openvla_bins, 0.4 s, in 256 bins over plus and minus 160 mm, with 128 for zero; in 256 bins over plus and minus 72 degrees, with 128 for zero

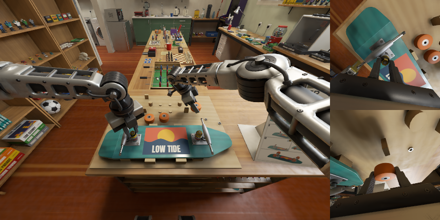R 166 -18 584, 57 62 54, 10 -70 70, 53. L -130 86 434, 0 70 71, 76 -46 46, 23. Base. Head 0 45. Camera 473, 0 -71 -71

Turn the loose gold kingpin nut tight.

128 128 128 128 128 128 99 128 128 128 128 103 103 0 128 128 128 128 128
